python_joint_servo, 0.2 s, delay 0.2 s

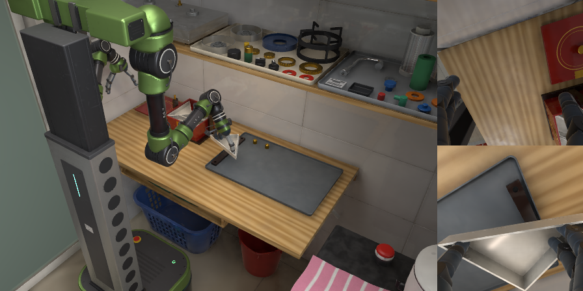R joints -3 -7 114 -40 -110 -73, 427 -274 112, 20 -2 -98, 39 92 6, 110, tips 0 -64 147, 12 68 147, -12 59 149. L joints 31 -5 134 32 -101 140, 401 344 237, 0 0 -100, 91 -41 0, 126, tips 0 75 145, 12 -74 147, -12 -74 147. Torso joints 708. Base. Camera -796 -1097 1183, 66 47 -59, 57 -82 -1
right.servo_j([-0.052, -0.125, 1.988, -0.699, -1.929, -1.271])
right.gripper.move(0.110)
right.move_thumb(0.000, -0.064, 0.147)
right.move_index(0.012, 0.068, 0.147)
right.move_middle(-0.012, 0.059, 0.149)
left.servo_j([0.533, -0.080, 2.338, 0.561, -1.769, 2.441])
left.gripper.move(0.126)
left.move_thumb(0.000, 0.075, 0.145)
left.move_index(0.012, -0.074, 0.147)
left.move_middle(-0.012, -0.074, 0.147)
torso.move(0.708)
base.move(0.000, 0.000, 0.000)

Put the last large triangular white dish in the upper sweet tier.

right.servo_j([-0.214, -0.033, 2.004, -0.426, -1.940, -0.651])
right.gripper.move(0.126)
right.move_thumb(0.000, -0.100, 0.129)
right.move_index(0.012, 0.073, 0.145)
right.move_middle(-0.012, 0.108, 0.123)
left.servo_j([0.534, -0.080, 2.339, 0.562, -1.770, 2.441])
